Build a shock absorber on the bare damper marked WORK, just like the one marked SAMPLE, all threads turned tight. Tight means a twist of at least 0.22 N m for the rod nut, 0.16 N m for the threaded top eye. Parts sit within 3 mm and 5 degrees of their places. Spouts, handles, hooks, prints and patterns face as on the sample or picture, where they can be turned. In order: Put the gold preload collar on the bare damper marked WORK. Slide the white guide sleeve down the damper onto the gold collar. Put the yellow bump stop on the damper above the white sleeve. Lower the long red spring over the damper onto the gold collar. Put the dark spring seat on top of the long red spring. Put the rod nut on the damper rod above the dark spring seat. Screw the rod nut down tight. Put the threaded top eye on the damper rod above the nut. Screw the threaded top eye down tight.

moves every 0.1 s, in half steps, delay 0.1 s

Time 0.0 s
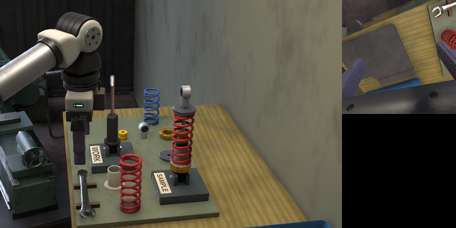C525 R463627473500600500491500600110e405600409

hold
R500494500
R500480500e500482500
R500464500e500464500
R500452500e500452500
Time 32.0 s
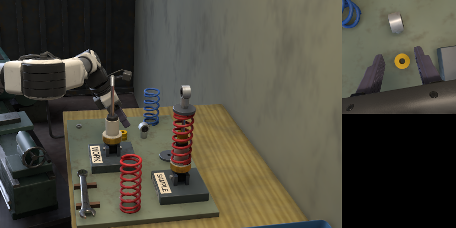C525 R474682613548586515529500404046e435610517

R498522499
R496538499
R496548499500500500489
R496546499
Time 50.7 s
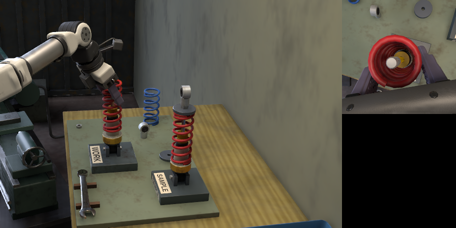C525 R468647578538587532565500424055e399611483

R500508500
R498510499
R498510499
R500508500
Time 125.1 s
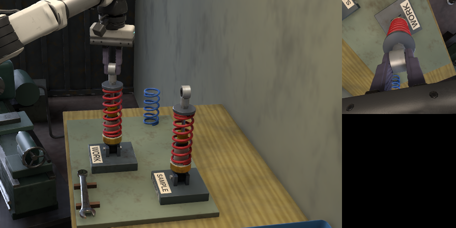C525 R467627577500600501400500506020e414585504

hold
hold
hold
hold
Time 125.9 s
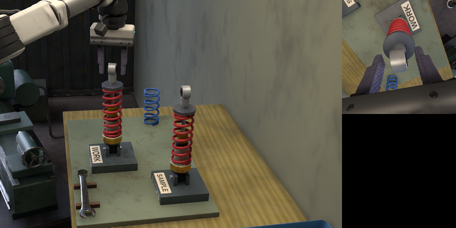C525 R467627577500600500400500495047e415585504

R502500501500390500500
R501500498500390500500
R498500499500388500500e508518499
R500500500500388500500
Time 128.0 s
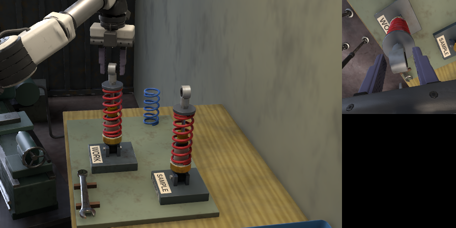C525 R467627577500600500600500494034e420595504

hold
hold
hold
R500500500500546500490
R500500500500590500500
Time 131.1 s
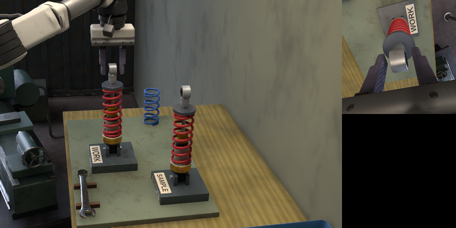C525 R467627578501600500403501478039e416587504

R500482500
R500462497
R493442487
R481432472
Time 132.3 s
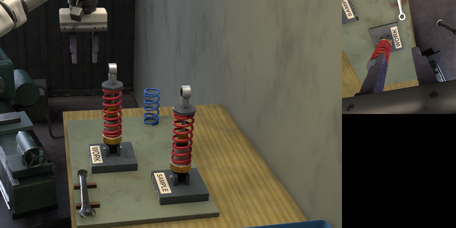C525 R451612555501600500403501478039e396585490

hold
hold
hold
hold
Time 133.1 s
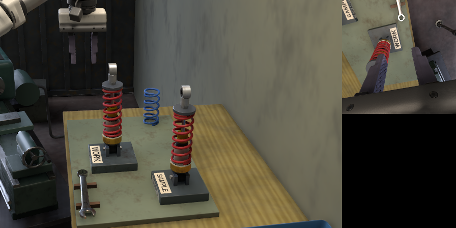C525 R451612555501600500403500478039e396586490

done
